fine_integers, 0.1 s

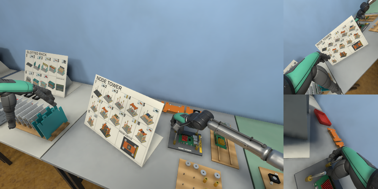R 586 -134 38, 7 2 -100, 91 41 8, 23, tips 15 28 125, 23 65 126, 6 66 126, -10 40 66, -21 39 59. L 383 372 315, 0 0 -100, -88 47 0, 96, tips 15 12 123, 21 -106 124, 4 -106 125, -13 -107 122, -28 -104 102. Base. Head 5 34. Camera 107 8 611, 80 7 -59, 9 -100 0
58607,-13369,3777,16842,25936,920,2252,1499,2788,12496,2347,6521,12559,601,6558,12581,-1021,4046,6554,-2117,3949,5928,38320,37155,31462,-16095,26969,6,9600,1513,1200,12309,2106,-10567,12423,400,-10621,12530,-1250,-10690,12154,-2811,-10440,10220,0,0,0,852,5954

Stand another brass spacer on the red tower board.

58620,-13363,4444,16842,25935,925,2241,1508,2772,12499,2345,6528,12558,598,6566,12578,-1032,4059,6546,-2143,3946,5872,38313,37150,31467,-16094,26969,8,9600,1513,1200,12309,2106,-10567,12423,401,-10621,12530,-1250,-10690,12154,-2811,-10440,10220,17,2,0,852,5954
